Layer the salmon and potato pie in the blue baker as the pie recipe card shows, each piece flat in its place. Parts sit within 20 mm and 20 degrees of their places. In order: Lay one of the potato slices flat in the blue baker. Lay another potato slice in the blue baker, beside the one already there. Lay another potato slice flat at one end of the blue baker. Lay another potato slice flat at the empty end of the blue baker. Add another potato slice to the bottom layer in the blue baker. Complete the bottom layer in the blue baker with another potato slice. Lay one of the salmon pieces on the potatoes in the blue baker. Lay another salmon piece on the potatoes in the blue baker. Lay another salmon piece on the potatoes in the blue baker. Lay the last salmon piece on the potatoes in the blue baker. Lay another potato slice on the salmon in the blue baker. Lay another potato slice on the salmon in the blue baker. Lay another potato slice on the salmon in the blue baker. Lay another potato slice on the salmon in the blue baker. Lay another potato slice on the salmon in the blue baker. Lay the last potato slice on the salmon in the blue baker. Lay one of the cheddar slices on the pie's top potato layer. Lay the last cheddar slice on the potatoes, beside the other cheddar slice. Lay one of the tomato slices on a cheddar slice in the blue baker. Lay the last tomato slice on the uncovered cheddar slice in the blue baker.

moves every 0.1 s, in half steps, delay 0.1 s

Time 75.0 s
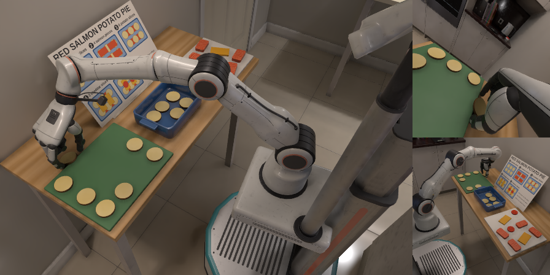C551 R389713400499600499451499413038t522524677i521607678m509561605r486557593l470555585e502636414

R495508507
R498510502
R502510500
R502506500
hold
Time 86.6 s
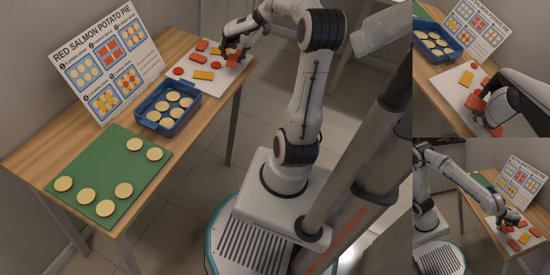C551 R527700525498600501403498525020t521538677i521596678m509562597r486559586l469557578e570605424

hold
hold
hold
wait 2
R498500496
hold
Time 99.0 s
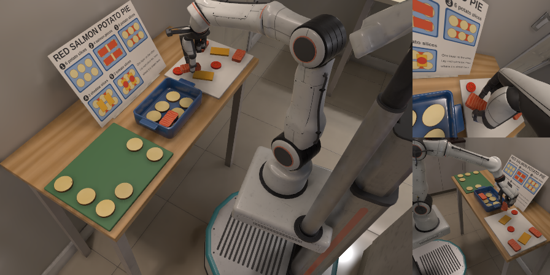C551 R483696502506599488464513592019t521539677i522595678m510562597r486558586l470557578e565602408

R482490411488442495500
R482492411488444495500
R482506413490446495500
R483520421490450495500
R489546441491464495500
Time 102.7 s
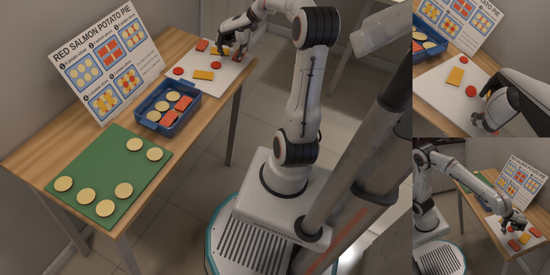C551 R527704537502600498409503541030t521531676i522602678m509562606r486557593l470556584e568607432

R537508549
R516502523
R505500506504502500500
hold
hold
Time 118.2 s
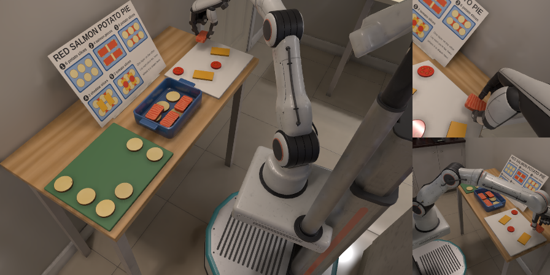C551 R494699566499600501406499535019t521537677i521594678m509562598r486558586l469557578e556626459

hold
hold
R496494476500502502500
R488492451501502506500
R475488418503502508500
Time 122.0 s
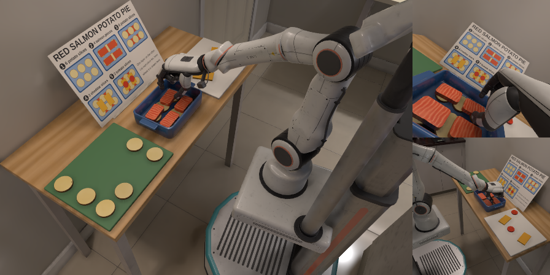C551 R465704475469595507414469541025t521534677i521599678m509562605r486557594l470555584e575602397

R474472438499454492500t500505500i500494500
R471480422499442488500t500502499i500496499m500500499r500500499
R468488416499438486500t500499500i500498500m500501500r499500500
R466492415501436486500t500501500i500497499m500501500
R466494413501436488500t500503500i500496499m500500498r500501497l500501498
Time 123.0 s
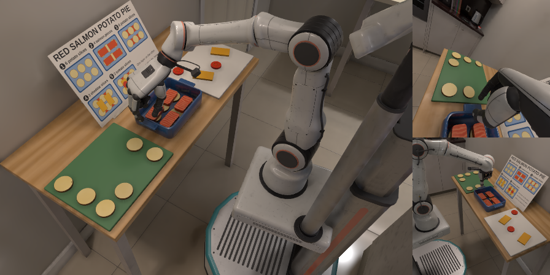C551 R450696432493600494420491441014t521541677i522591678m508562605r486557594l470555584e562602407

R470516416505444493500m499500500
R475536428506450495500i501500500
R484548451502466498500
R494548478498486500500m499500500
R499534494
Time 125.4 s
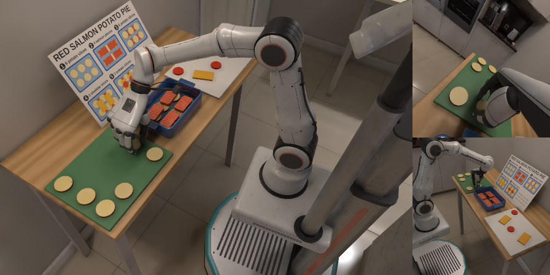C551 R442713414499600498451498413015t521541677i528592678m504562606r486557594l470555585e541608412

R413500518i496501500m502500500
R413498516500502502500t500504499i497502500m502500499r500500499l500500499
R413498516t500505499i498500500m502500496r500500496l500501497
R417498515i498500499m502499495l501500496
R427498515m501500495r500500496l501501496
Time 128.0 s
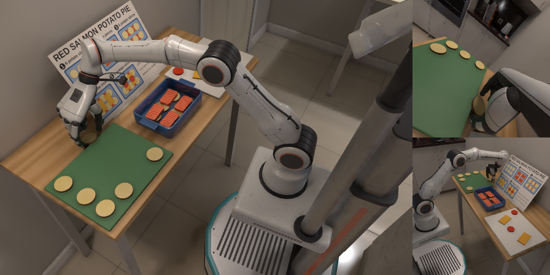C551 R400713423499600498450498413039t521524676i521608678m509561606r485558593l469556584e509631423

R500512502
R502508502
R502504500
R502500500
hold
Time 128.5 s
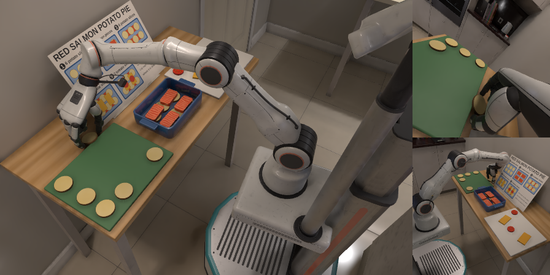C551 R400716424499600498450498413039t521524676i521608678m509561606r485558593l469556584e508633423

Rt500502500i500497499
Rt500505500i500493499
Ri500494500
Rt500505500
Rt500504500i500496500
Rt500504500
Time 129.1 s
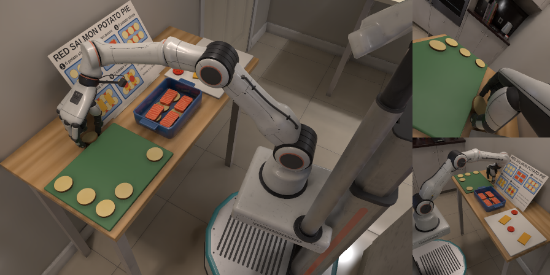C551 R400716424499600498450498413033t521528676i521604678m509561606r485558593l469556584e508633423

Rt500501500
Rt500504499i500494499m500500497r500500497l501500498
Rm500500495r500500496l501500496
R502492500r500500496
R502482500m500500496r500501496l500501497
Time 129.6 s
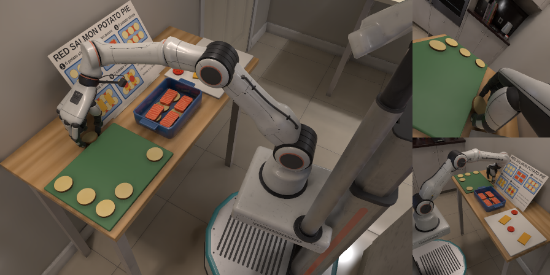C551 R400716424499600498450498413032t521529676i521602678m509562603r486557591l470556582e508633423

R506464499m500500496r500501497l500501498
R510450497m500501497r500501497
R514446495l501500499
R517452490
R513470493
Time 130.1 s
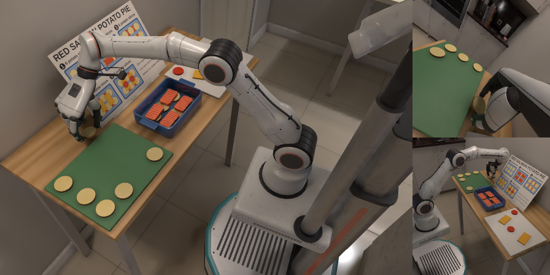C551 R401706423499600498450498413032t521529676i521602678m509562597r486558587l469557579e511629422

Rm500500499
hold
Rt500503500
R504498500
R515496509
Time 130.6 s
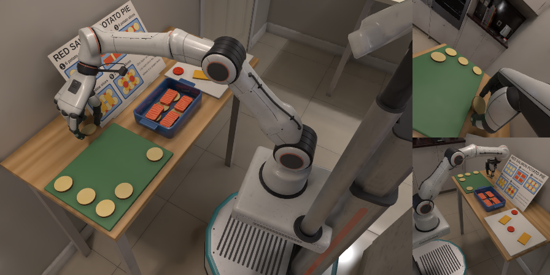C551 R403703422499600498450498413032t521529676i521602678m509562596r486558586l470557578e512628421

R530492521
R554486541
R577482557500498500500t500504500
R590480568
R595480572502498498500
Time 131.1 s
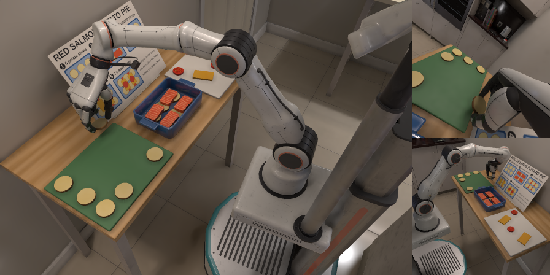C551 R413701430498600499451498413032t521528677i521602678m509562596r486558586l470557578e520622423

R597480572
R597480574t500505499
R597480574500498496500
R595482572
R592494568501498494500i501495500
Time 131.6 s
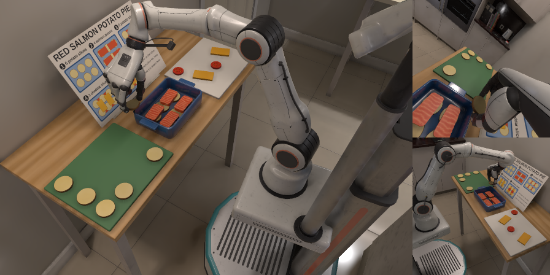C551 R439696450497600499452498413031t521529677i521602678m509562596r486558586l470557578e535613425

R586510565
R564534546
R541554530
R519556512i501495499
R508546503
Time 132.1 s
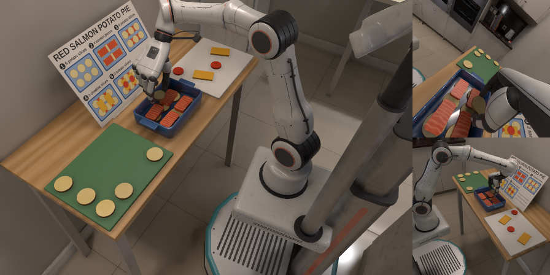C551 R457701465499600499452499412031t521529676i521601679m509562596r486558586l470557578e542611429

R502524500t500503500i500497499m500500502r500500501l500500501
Rt501499500i500502500m500500505r500500503l500500502
Rt501496500i500506500m500500508
R502498498t500496500i500506500m500500503r500500503l500500502
Ri500505500m500500503r500500503l500500502
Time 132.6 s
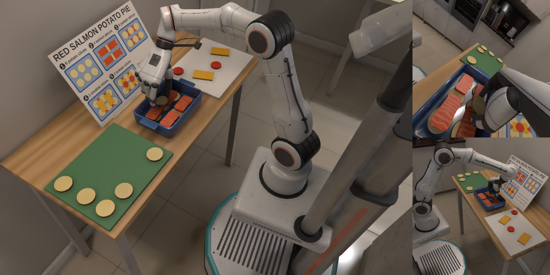C551 R458708465500600500452500412034t522527677i522604678m509562601r486558589l469557580e541613430

Ri500502500m500500502r500500503l500500502
Rr500500503l501500502
Rr500499502
Rr500499502l501499501
Rl500499501
Rl500499501
hold
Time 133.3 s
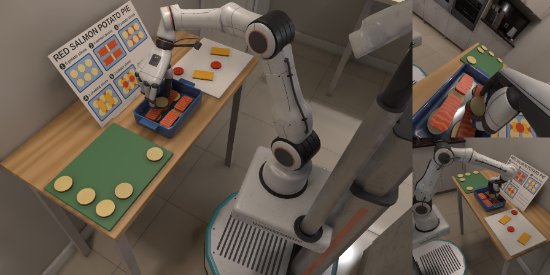C551 R458708465500600500452500412039t521525677i521608678m509562605r486557594l469556584e541612430

R502496500
R502480500l501500501
R500460498t500503500i500498500
R488442479t500508500i500492500
R470438455t500513500i500488500
R449454424t500512500i500487500
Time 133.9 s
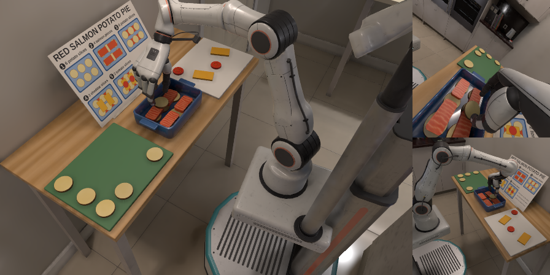C551 R456699462500600500452500412032t521529677i522604678m509562605r486557594l470556585e542611428

R435484401t500501499i500497499
R428504390t500503499i500495499m500500497r500500497l500500497
R428512390498500502500t500502500m499500501r500500499l500499500
R428516392498502504500t500502500
R428518392t500503501i499499501r500500501l500500502
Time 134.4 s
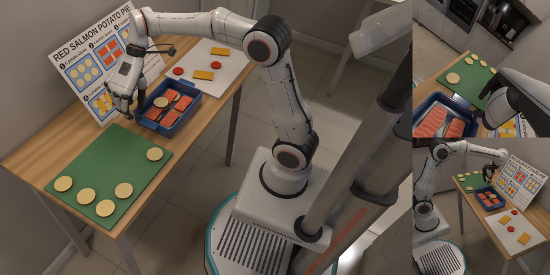C551 R438697436502600500452501412018t521538676i522593678m509562604r486557593l470555584e538611420

R428518390t500501500i500499500m500500499l500501500
R426518392t500500501i499500500m501500500r500500501
R426516392t500501500i500499500m500500501
R426518390m500500501
R428518394
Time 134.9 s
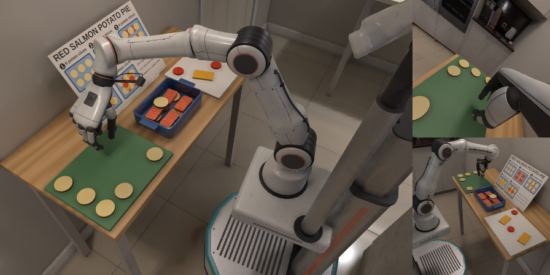C551 R418702406502600500452501412017t521539677i522593678m509562605r486557594l469556584e527615413

R426518390497502506500
R428518394
R433518400
R444514419498502504500
R463508445
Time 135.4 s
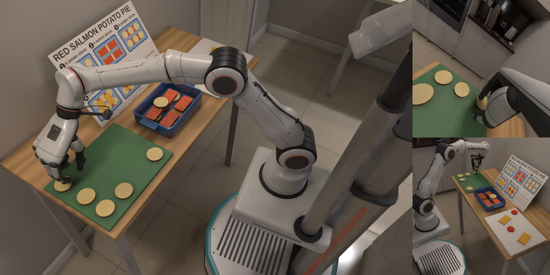C551 R399707378501600499451500413016t521540677i522593678m509562605r486557594l469556584e513624405

R481502472
R495500492
hold
hold
hold
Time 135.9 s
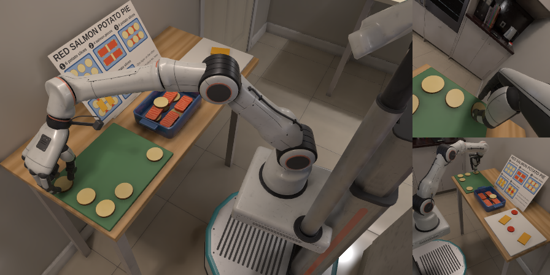C551 R395708372500600499451499413016t521540677i522593678m509562605r486557594l469556584e509627402

hold
R512512499
R518524500
R511524509
R492512525
R470506545
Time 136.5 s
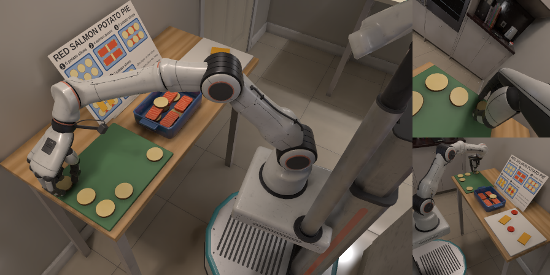C551 R397712372499600499451499413016t521540677i522593678m509562605r486557594l469556584e510626402

R453500558
R457500554
R468500541t500498500i499502500
R484500522t500491500i499509500
Rt500483499i499516499
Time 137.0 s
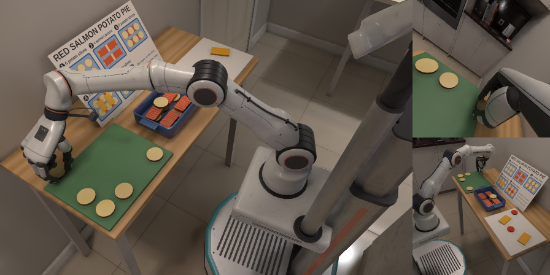C551 R387713385500600498451498413016t521540677i522593678m509562605r486557594l469556584e501637408

Rt500484500
Rt500487500i500507500
Rt500493500
hold
R498496502
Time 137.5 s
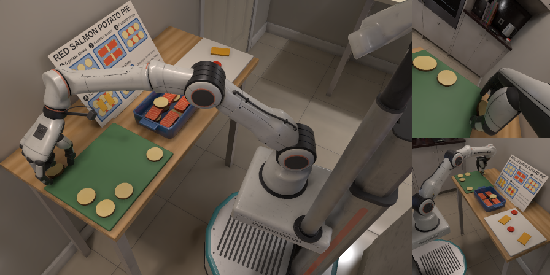C551 R386713385499600499451499413043t521521676i521609678m509562606r486557594l469556584e500637408

R496496504t499502500
R495498507t500504500
R493500509t500505500
R489498509
R487498509
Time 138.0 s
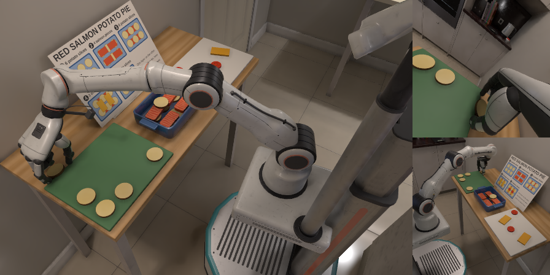C551 R384713386499600499451499413041t521523676i521608678m509562606r486557594l469556584e499640408

R487500509
R489502509
R493506507
R498510504
R502510502
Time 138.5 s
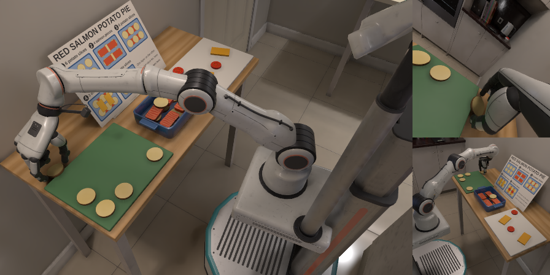C551 R380714388499600499451499413039t521524676i521608678m509562606r486557594l469556584e495645409

R502506502
hold
hold
Rt500502500i500497500
Rt500505500i500495500
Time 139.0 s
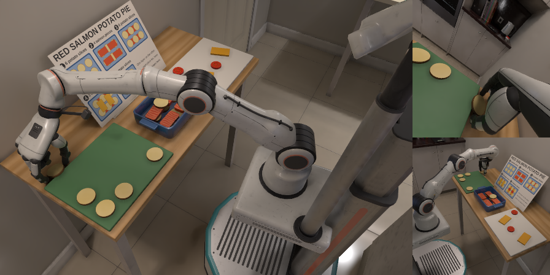C551 R380716389499600499451499413039t521524676i521608678m509562606r486557594l469556584e495646410

Ri500495500
Rt500504500i500494500
Rt500504500
Rt500504500
Rt500501500i500498499
Rt500504500i500494499m500500498r500500498l501500499
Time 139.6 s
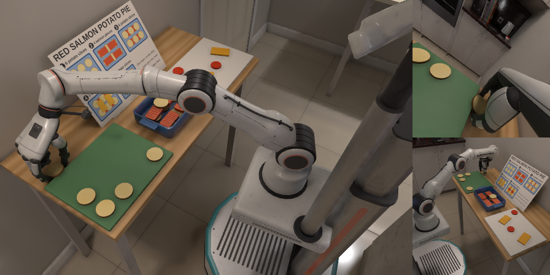C551 R380716389499600499451499413032t521529677i521604679m509562605r486557594l469556584e495646410

Rm500500496r500500496l501500497
R502490500m500499495r500500496l501500496
R504478500m500500495r500500496
R506460499i501495499m500500496r500501497l500501497
R510448497t501505499m500501497r500501497
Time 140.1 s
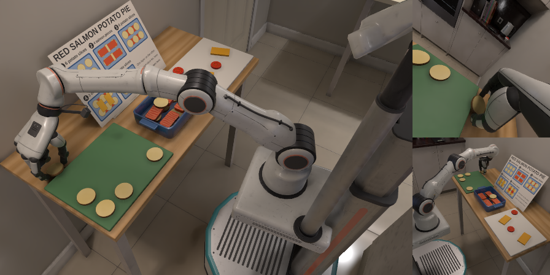C551 R380713388499600499451499413032t521528677i521602678m509561599r486557589l470556580e495645409

R515448493l500501498
R519454490r499501498
R516474495
hold
R502498502
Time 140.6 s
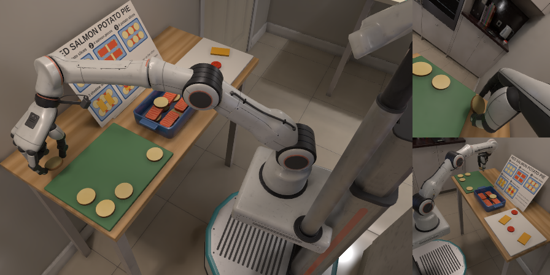C551 R383703387499600499450498413031t522529677i522601678m509562597r486558586l469557578e499640409

Rm500500499
R506496503
R521496514
R541494530500500502500
R565490548502500504500
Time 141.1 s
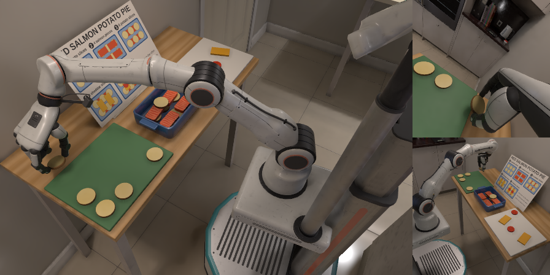C551 R386703389499600499451499413031t522529677i522601678m509562597r486558586l469557578e500638409

R584490561503500506500
R597488570503498506500
R607488579504498504500
R612490582504498502500
R612490582504498502500
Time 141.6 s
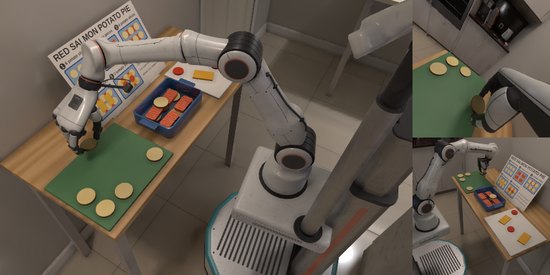C551 R410701407492600502451498413031t522529677i522601678m509562596r486558586l469557578e522618413

R610490583504498502500
R612488582504500502500
R614488584504500502500
R612488582504498502500
R610490583506498501500
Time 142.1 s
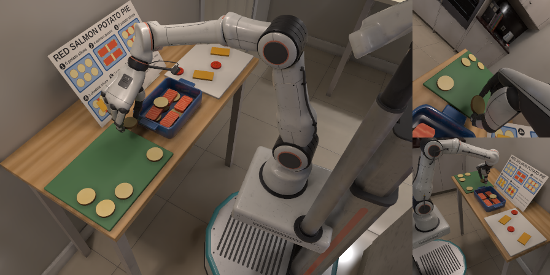C551 R439698430486599505452497413031t522529677i522601678m509562596r486558586l469557578e545606413

R610492583506498499500
R608494581504498500500
R601500577504500500500
R588518566504500500500
R567538550
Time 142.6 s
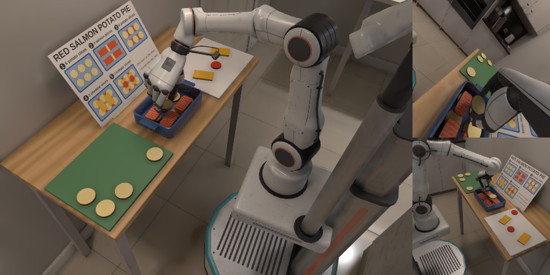C551 R467697451481598508452498412031t522529677i522601678m509562596r486558586l469557578e561603410

R541548530
R515546513502500496500
R502530502t500503500i500497500m500500501r500500501l501499501
R500512500t499500500i500502500m500500505r500500503l501499503
R502500500502500500500t500497500i500506500m500500508r500498505l501499506
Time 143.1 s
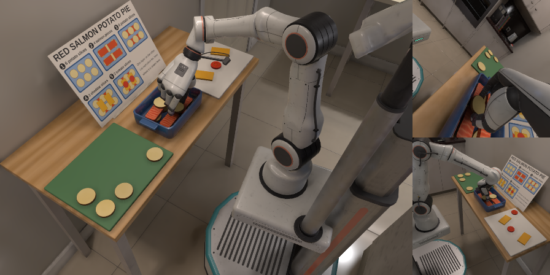C551 R474708457482598509452499412032t522528677i521602678m509562597r486558587l470557578e560603413

R502498500t500497500i500506500m500500503l500499506
Rt500497500i500505500m500500504r500500503l500500503
Ri500502500r500501502l500500501
Rr500501502
hold
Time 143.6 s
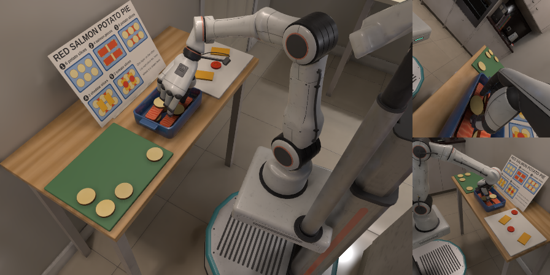C551 R474708457482598510452500412039t521525677i521608678m509562605r486557593l469556584e560603413

hold
R500482500
R500466496t500504500i500497500
R496460476498500498500t500510500i500492500
R490464451495500494500t500513500i500488500
R481468419495500492500t500512500i500488500
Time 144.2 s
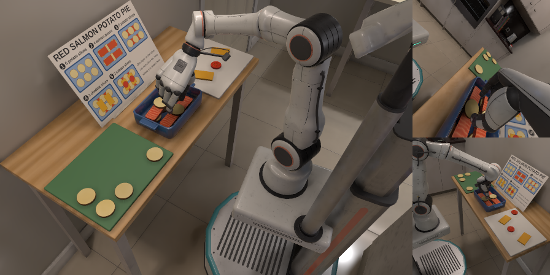C551 R473701454483598509452499412030t521531677i522603678m509562605r486557593l469556584e562603410

R477472396493500491500t500502500i500498500
R475476382493500489500t500503499i500497499m500500497r500500497l501500498
R475480382491502489500t500502500i500497500m500500501r500500501l501500500
R473490380491502489500t500503499i500495499m500500499r500500499l501500499
R475504382489502491500t500502500m500500497r500501498l500500498
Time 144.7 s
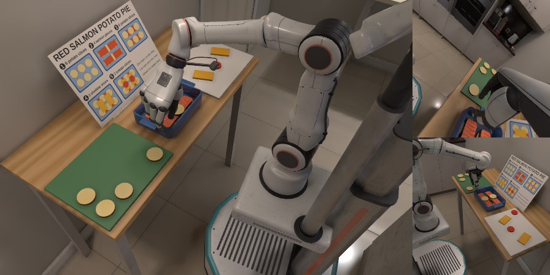C551 R467695424493600504451500413017t521540677i522594678m509562604r486557593l470556584e567602403

R479530401491500493500t500499500i500501500m499500501r500500501l500500501
R486550431492500497500t500502500i500499500m499500500r500500501l500499500
R493556465494500499500t500500501i499502501m500500503r500500503l500500502
R501548488t500501500i499500500m500500501r500500501
R502528500t500503500i500498500m500500498r500500498l501501498
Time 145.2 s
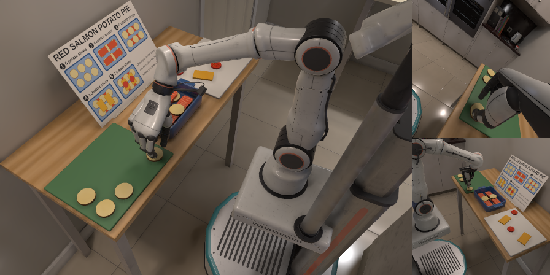C551 R463705404501600499451500413015t522541677i522594678m509562604r486557593l469556584e564602403

Rt500501500i500499500m500500501r499500500l501500500
Rt500499500i500499500r500500501
hold
R502500500
R508512499
